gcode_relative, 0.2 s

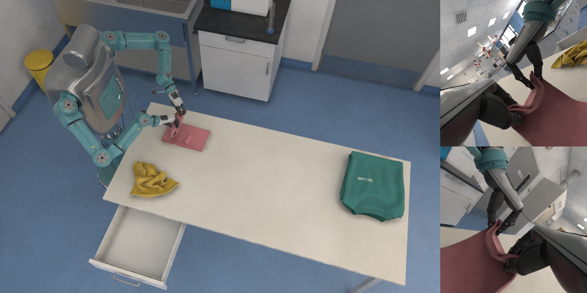R 513 -20 977, 25 18 -95, 77 56 31, 1, tips 14 34 126, 21 51 125, 4 49 126. L 515 64 978, 25 -19 -95, -77 55 -31, 0, tips 16 -35 126, 21 -51 126, 2 -51 125. Base. Camera 1157 -1057 2678, -18 49 -85, 95 30 -3

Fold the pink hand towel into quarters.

T1 G91 G1 X17.3 Y-0.9 Z-8.7 A-2.3 B3.2 C-0.5 S0.0
T2 G91 G1 X19.0 Y-0.5 Z-10.0 A2.3 B3.0 C0.4 S0.0
